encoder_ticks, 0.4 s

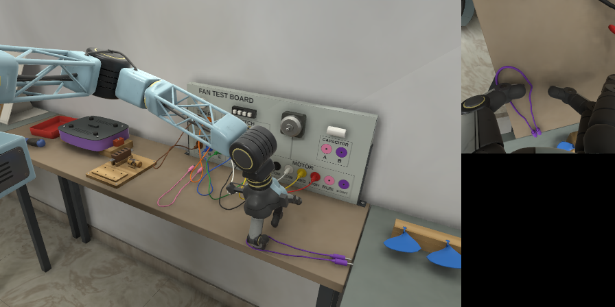R joints -8 100 -73 110 -60 -72 83, 524 -466 11, 20 -17 -97, 95 -20 23, 39, tips 0 -34 157, 30 125 157, 0 28 160, -30 124 157. Torso joints 645. Camera -171 -590 601, 84 29 -45, 34 -94 2
1961,3188,1215,3302,1366,1227,2993,39,0,-34,157,30,125,157,0,28,160,-30,124,157,645

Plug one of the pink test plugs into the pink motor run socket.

1959,3179,1202,3313,1357,1214,2991,39,0,-33,158,30,125,156,0,29,159,-30,125,157,645
